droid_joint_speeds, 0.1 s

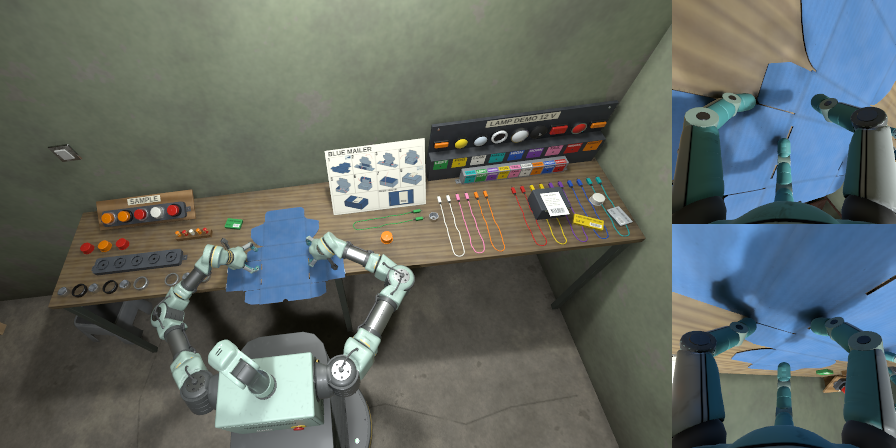R joints 84 42 -79 104 -128 81 125, 588 -134 879, 40 33 -85, -14 94 30, 70, tips 0 -44 147, 37 21 147, -37 21 147. L joints 70 37 -55 100 -141 102 -11, 590 139 880, 35 -34 -87, 74 -47 48, 71, tips 0 43 147, 38 -23 147, -37 -21 147. Torso joints 246. Base. Camera -188 -295 2238, 55 4 -83, -9 -99 -10

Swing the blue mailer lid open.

[0.01, 0.02, 0.01, 0.04, 0.00, 0.02, 0.01, 0.51, 0.000, 0.012, -0.001, 0.000, 0.000, 0.000, 0.000, 0.000, 0.000, 0.00, 0.01, 0.00, 0.01, 0.00, 0.00, 0.00, 0.51, 0.000, 0.000, 0.000, -0.003, 0.010, -0.006, 0.000, 0.000, 0.000, 0.000, 0.000, 0.000, 0.00]
